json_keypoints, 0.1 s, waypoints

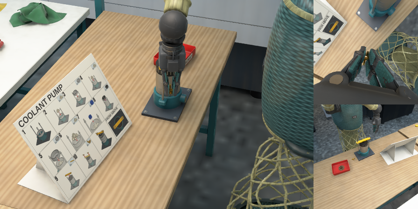R 478 126 215, 1 0 -100, -93 -37 -1, 12. Camera 122 1357 1131, 25 -75 -61, -95 -31 0
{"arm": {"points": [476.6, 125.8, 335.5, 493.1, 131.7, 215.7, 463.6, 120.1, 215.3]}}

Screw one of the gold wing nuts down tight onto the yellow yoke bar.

{"arm": {"points": [504.4, 77.0, 375.3, 513.6, 81.2, 255.3, 496.8, 70.3, 255.3]}}
